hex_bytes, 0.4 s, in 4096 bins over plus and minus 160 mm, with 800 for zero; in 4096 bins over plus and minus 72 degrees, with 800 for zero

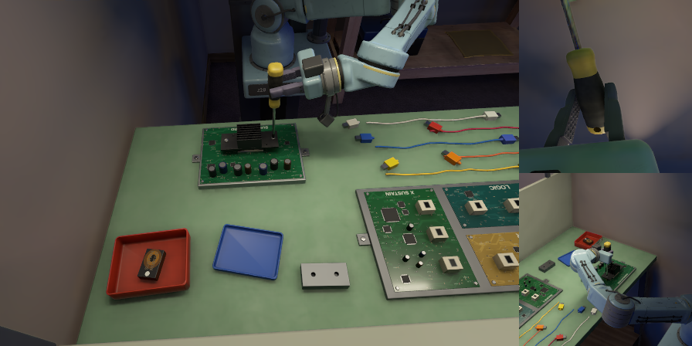R 22 382 495, -97 25 -4, 5 3 -100, 30. Camera 570, -2 79 61, 100 3 0

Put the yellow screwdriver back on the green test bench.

74C8027E479981C7E5FE7
